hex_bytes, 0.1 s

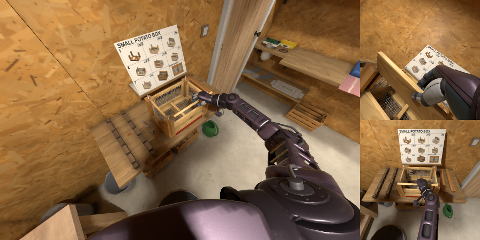R 79 500 472, -54 81 22, -69 -58 43, 6, tips 14 30 105, 17 50 105, 4 47 104, -10 45 99, -22 46 91. Base. Head -11 54. Camera 754, 0 81 58, 100 0 0

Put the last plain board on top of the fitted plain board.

7EC8388118E7840841FFF800800800800800800800800800800800800800800800800800800800800
